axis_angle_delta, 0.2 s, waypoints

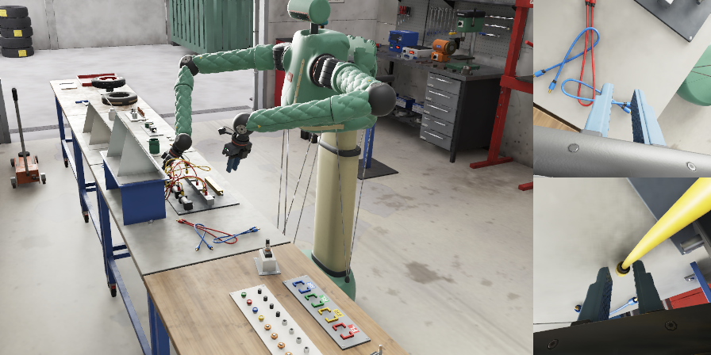R 777 -259 841, 57 -20 -80, 42 91 7, 25. L 656 418 1095, 12 -31 -94, -93 -36 0, 21. Base. Camera 1396 2230 1866, -41 -83 -38, -90 43 2

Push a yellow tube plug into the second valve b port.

right position: 0.0 0.0 -0.2; rotation: 0.43 -0.22 0.88 0.1
left position: 0.0 0.0 0.0
base: 0.0 0.0 0.0
